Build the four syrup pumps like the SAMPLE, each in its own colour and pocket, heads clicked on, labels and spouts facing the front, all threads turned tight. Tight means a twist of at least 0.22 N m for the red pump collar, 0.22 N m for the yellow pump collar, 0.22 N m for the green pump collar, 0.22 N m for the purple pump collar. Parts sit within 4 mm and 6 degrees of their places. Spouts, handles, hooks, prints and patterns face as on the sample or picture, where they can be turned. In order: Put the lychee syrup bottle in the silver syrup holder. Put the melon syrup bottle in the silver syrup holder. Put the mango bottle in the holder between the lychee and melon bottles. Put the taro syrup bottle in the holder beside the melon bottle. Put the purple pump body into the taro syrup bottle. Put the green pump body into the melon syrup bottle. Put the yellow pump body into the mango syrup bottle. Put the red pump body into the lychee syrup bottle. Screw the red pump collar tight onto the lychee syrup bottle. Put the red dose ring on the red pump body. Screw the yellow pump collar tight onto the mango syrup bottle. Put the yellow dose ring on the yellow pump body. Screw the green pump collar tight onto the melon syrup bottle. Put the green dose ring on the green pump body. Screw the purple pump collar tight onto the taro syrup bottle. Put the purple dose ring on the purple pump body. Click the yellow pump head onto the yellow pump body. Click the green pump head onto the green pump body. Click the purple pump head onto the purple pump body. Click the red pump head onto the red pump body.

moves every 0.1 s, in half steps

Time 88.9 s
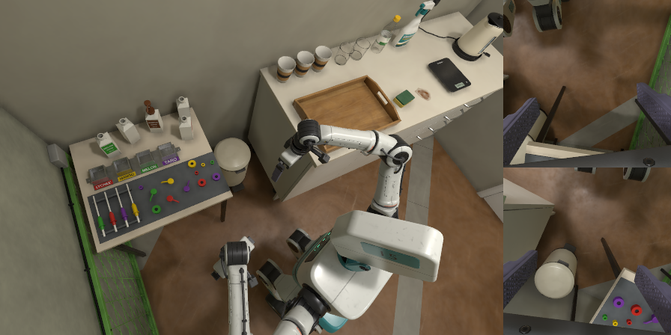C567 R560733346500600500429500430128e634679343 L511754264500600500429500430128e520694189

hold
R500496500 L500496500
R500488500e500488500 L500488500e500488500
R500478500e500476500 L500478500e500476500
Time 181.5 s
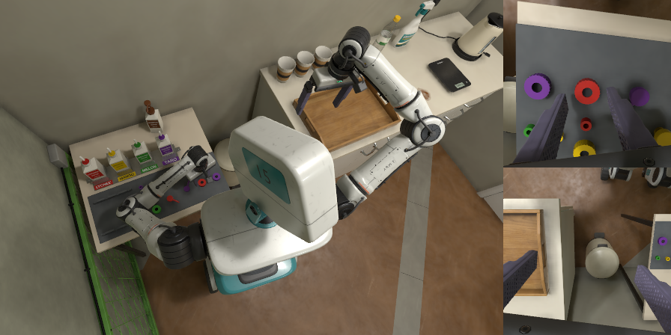C567 R576684381500600500404500471128e633646343 L476799354500600500424500435052e423745302

hold
L497524501
L497548501
L497550501
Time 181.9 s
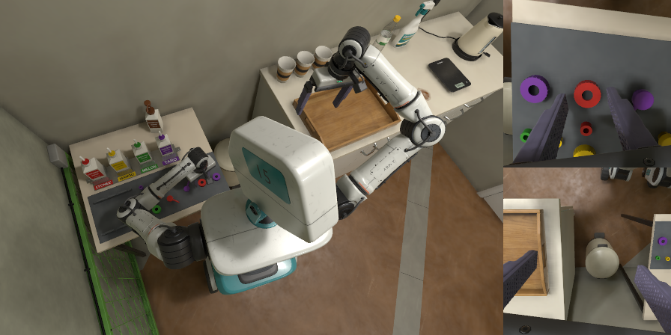C567 R576684381500600500404500471128e633646343 L476804354500600500424500435052e424746301

L500536500
L500518500
L500506500
hold
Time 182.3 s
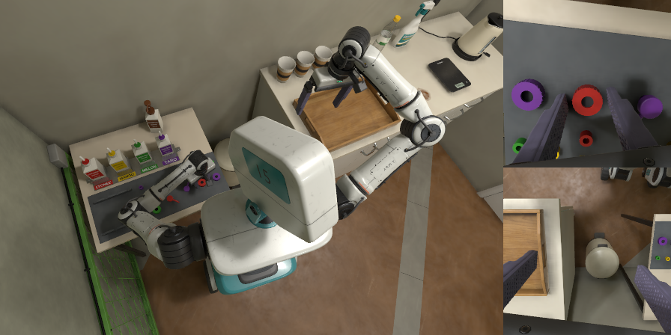C567 R576684381500600500404500471128e633646343 L476809354500600500424500435052e424747300

L498500499500500500477
hold
hold
hold
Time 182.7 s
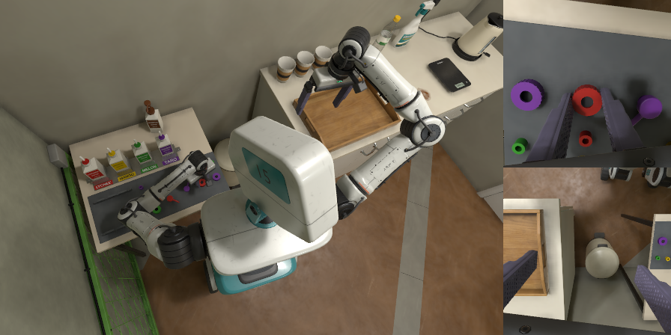C567 R576684381500600500404500471128e633646343 L476809354500600500424500435036e424747300

L500496500
L500478500
L496460500500496500492
L483450501500484500500
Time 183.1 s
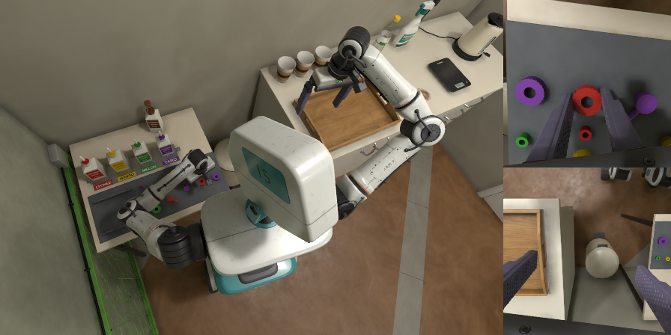C567 R576684381500600500404500471128e633646343 L475805354500600500425500434036e424746300

L470448503500472500500
L458452502500466500500e476474497
L450456502499464502500e463460496
L442460502498464499500e462462488
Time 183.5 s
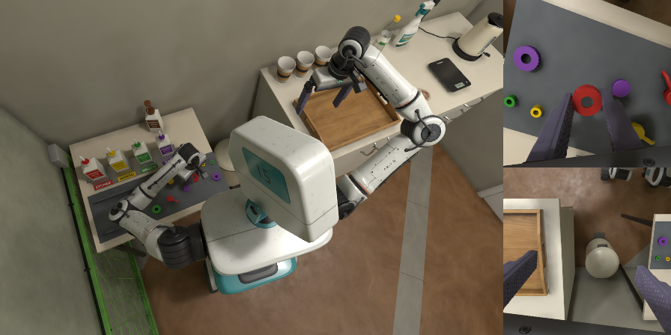C567 R576684381500600500404500471128e634646343 L467794355500600501443500418036e418741299

L440466502498464499500e463464484
L437468503500464500500e462460481
L435470502500464500500e467466477
L435472502500462500500e474474477
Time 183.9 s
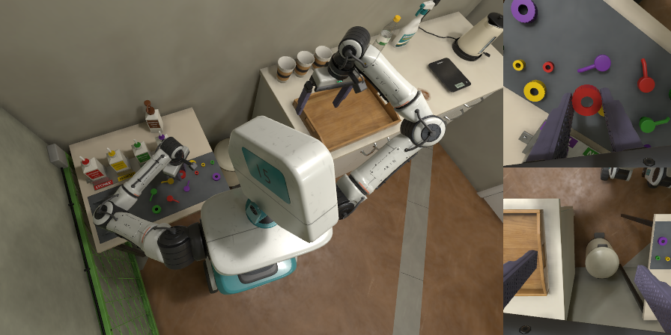C567 R576684381500600500404500471128e634646343 L453786355500600500468500405036e410733295

L434472504499462502500
L434472504499464502500
L435472502500464500500
L435472502500462500500
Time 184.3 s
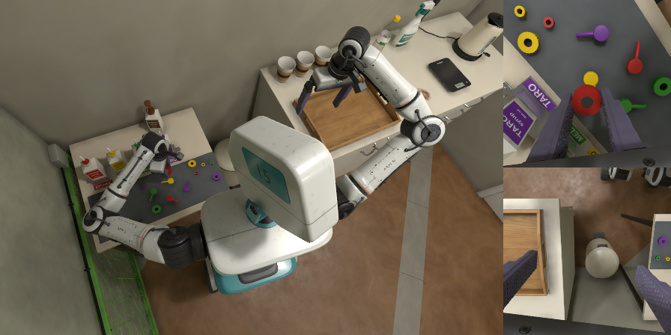C567 R576684381500600500404500471128e633646343 L438780356500600500497500400036e405728290

L435472502500462500500
L433472501499464502500
L435470502501464503500
L434470504502464501500e487474487
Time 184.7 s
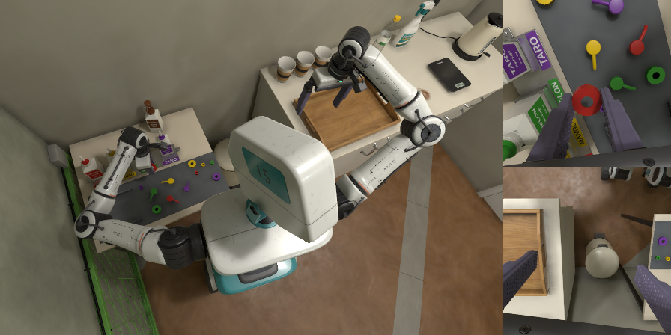C567 R576684381500600500404500471128e633646343 L424773356500600500525500403036e402724286

L434472504500464500500e484464488
L435472502500464500500e486466492
L435472502502462501500
L434472504502462501500
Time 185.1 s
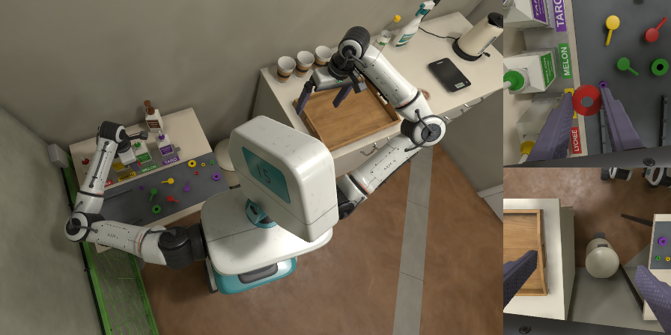C567 R576684381500600500404500471128e634646343 L409767357500600500552500414036e400717284

L434470504499464502500
L435470502499464502500
L435472502500464500500
L435472502500464500500
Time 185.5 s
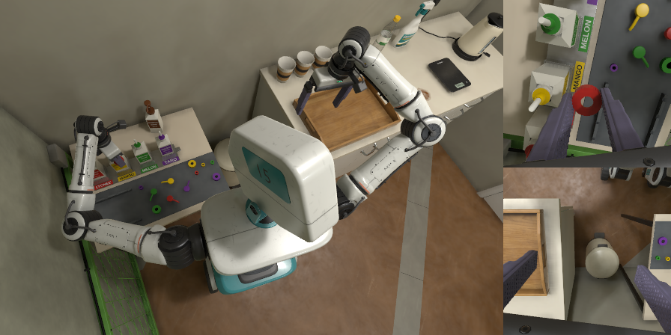C567 R576684381500600500404500471128e634646343 L394760357500600500574500433036e399714285

L435472502501464503500
L434472504501462503500
L434472504500462500500
L434472504499464502500
